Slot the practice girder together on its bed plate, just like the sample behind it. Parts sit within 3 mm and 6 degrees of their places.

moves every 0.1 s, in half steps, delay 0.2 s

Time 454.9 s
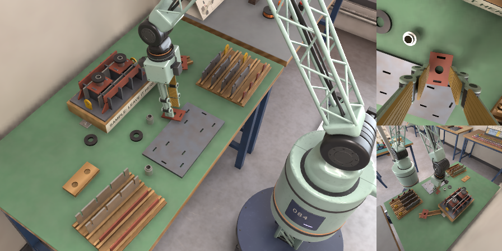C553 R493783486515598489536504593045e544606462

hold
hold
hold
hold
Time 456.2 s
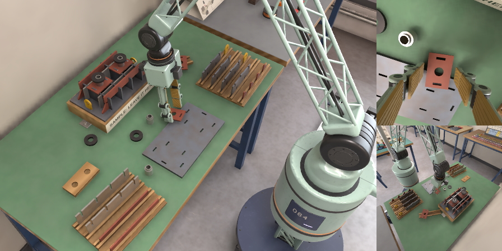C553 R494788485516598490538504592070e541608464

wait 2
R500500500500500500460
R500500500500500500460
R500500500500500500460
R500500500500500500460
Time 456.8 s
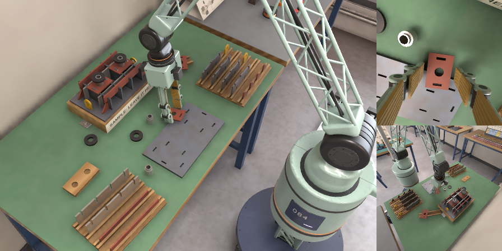C553 R494788485516598490538504592068e541608464

R500500500500500500490
R500500500500500500490
R500500500500500500490
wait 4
R500490500
R499476502502500501500
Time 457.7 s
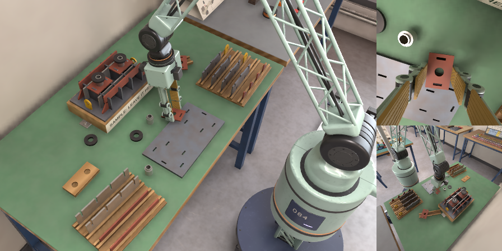C553 R494788485516598490538504592054e541608463

R489458512504498505500
R479454522507494510500
R471470533509492514500
R467496538511492518500
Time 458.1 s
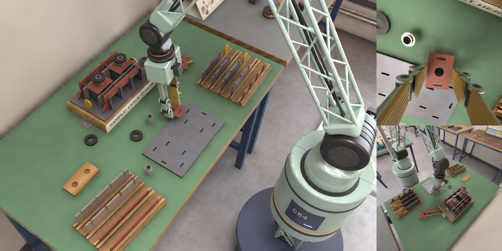C553 R492781488512599493536503593054e546604461

R472526531510492517500
R480540520508494513500
R488544509
R498536503
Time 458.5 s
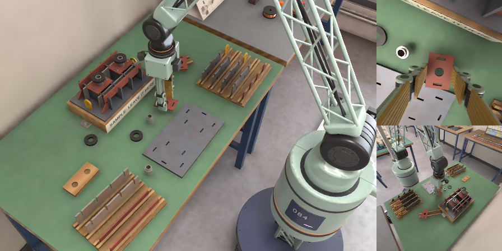C553 R486785494501600499531501595054e546604463

R500524500
R501514498
R501506498
hold
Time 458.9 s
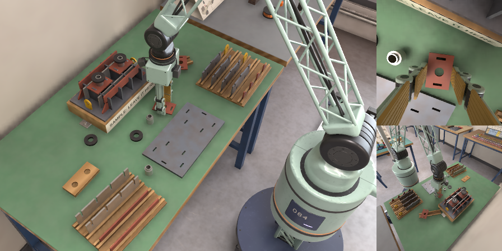C553 R486790494501600500531500595054e543607464

hold
R500502500502500501516
hold
hold
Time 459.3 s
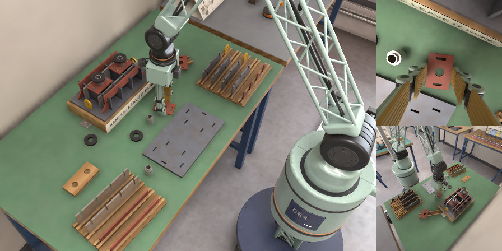C553 R486790494500600500531500595054e543607464

hold
hold
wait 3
R500492500
R502478501500498500500
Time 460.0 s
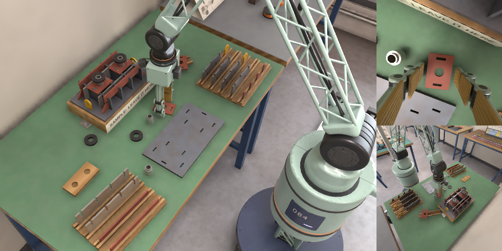C553 R486790494500600500531500595070e543607464

R514458505500494500500
R529446512500488500500
R555446523500478500500
R576454532498470499500
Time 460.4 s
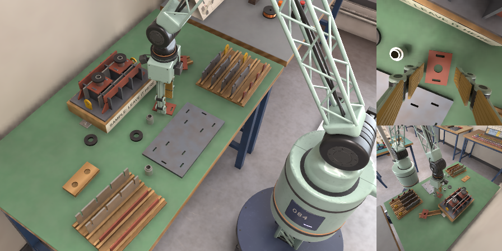C553 R489782495500600501526500596070e550602462

R590460537498466499500
R593462539500464497500
R595464541500462497500
R595466541501462496500
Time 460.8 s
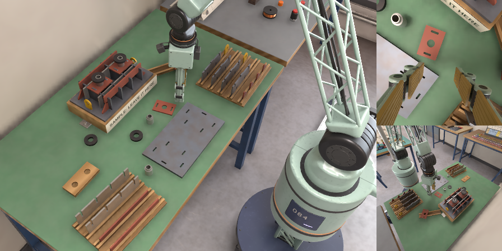C553 R506773503498600500502500600070e566594463

R596476539502462497500
R593488539502462497500
R595496541502464494500
R595494541502464494500
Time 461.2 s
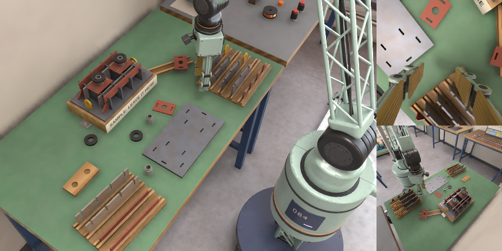C553 R526768511497600499474500597070e580589463

R596496539502462494500
R596496539504462495500
R595496541504462495500
R595496541502462494500
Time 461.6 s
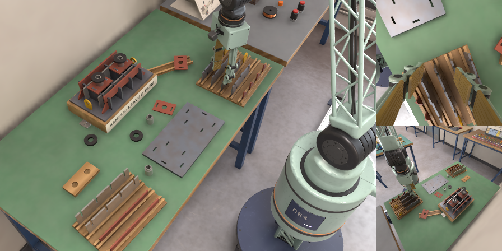C553 R545767519498600499449499586070e591587465

R595496541502464494500
R594496538502464494500
R587500535502466494500
R573508532502470494500
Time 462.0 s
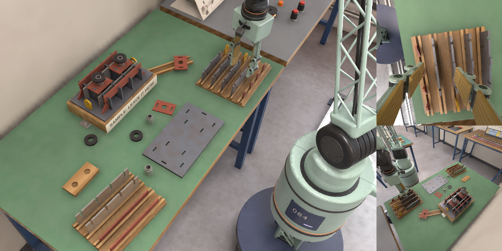C553 R567766528497600499426499567070e601585468

R558520526502478494500
R544526518504484495500
R528524513504490495500
R518516506501494496500
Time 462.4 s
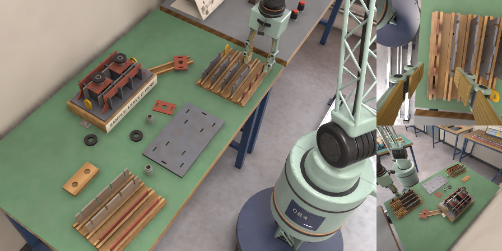C553 R578770533498600499416499555070e605586473

R508508503501496496500
hold
R500500500
hold
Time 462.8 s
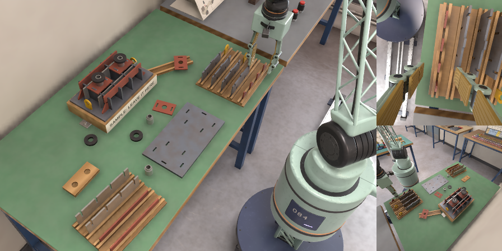C553 R580771533500600500415500552070e605587475

hold
hold
R500500500500500500460
R500500500500500500460
R500500500500500500460
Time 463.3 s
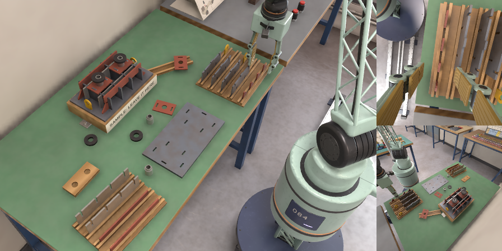C553 R580771533500600500415500553069e604587475

R500500500500500500461
hold
hold
hold
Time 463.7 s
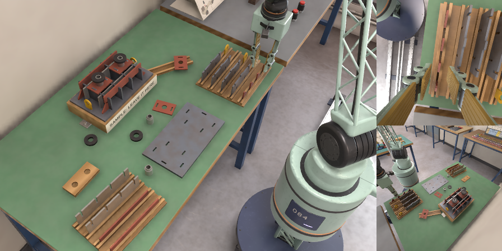C553 R580771533500600500415500553022e604587475

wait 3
R500508500
R500520500
R498536499
R498544499
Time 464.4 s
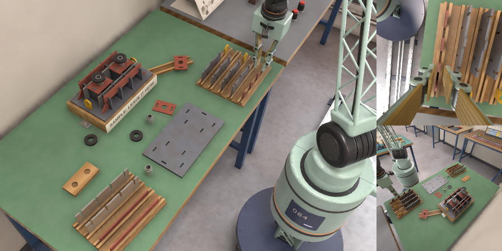C553 R580772533500600500415500553019e604588476

R500546500
R500538500
R500526500
R500516500
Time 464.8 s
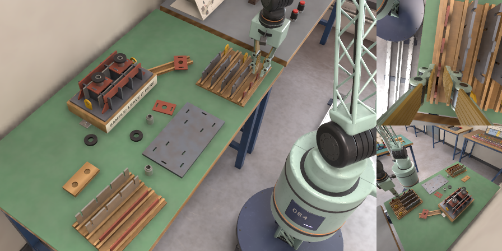C553 R580781533500600499415501553019e600592485

hold
hold
hold
hold
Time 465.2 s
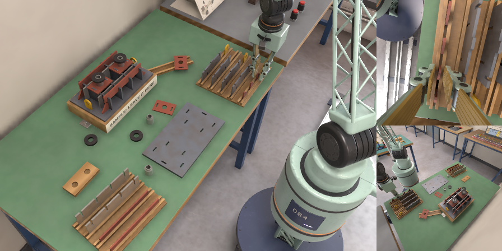C553 R580784533500600500415500553019e599593487

R500500500500502500481
hold
R500500500500500500500
hold
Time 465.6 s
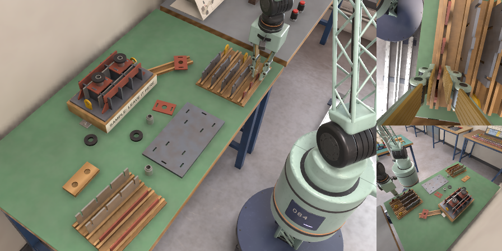C553 R580784533500600500415500553005e599593487

hold
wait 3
R499490502
R498476499
R498454496500502500500
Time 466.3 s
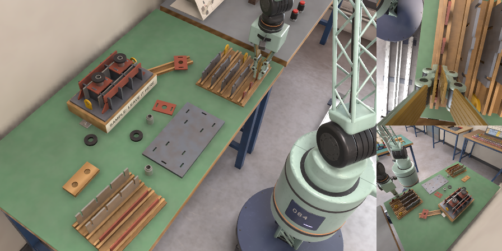C553 R580784533500600500415500553004e600593486

R494438491500508500500
R482436474500522500500
R467446458500538500500
R454464441500550500500
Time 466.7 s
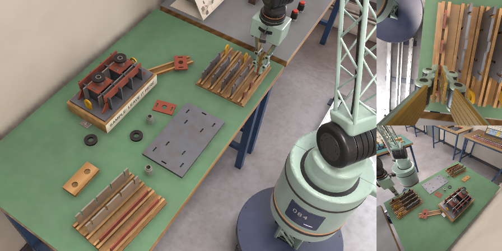C553 R578772531500600501419500559004e603587474

R451478431499558502500
R449488427498560503500
R449486427496560505500
R448490429496560505500
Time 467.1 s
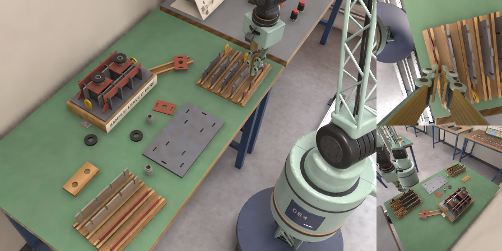C553 R568766518501600503449498586004e602583460

R450492430495560504500
R450498430495558504500
R450504430496558505500
R451510431496558505500
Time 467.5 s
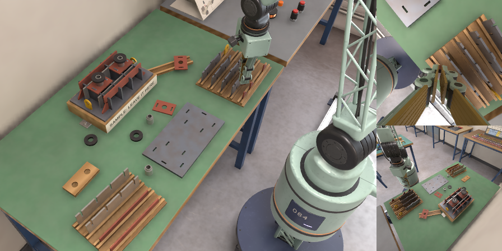C553 R556764501502600503496497600004e599582451

R452512434496558505500
R452512434496556505500
R451514431496556505500
R451514431495558504500
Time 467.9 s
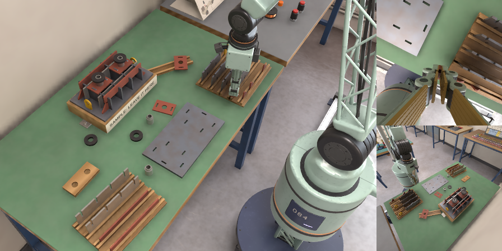C553 R546767488502600504537495593004e594582447

R451514431495558504500
R451514431495558504500
R451516431495558504500
R450514430495558504500
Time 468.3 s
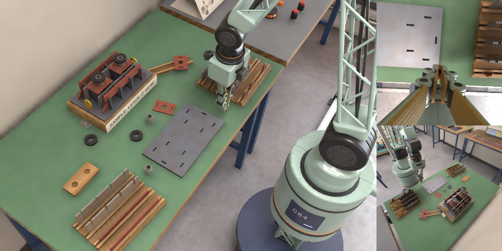C553 R537769475503600504568495573004e587583442

R449514427496560502500
R448516426496562502500
R446516425495564504500
R445516424495564504500
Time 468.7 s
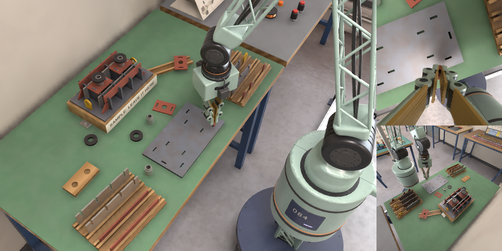C553 R526772460504600504593495536004e578585438

R446516422495564504500
R441516421493566502500
R445516424493566502500
R448518429493562502500
